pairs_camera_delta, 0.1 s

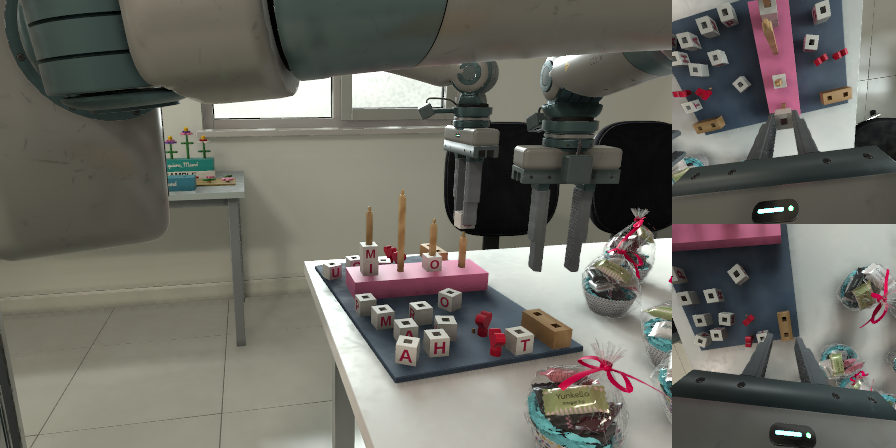R 316 55 705, 0 97 26, 100 0 -2, 41. L 244 -15 918, 0 97 26, -18 -25 95, 28. Base. Camera 1151, 0 -97 -26

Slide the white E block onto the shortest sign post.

R: position x=+0 y=+0 z=+0 rotation rx=-0.1 ry=+0.0 rz=+0.0 | L: position x=+0 y=+2 z=+1 rotation rx=+0.1 ry=-0.2 rz=-0.4 grip=-27
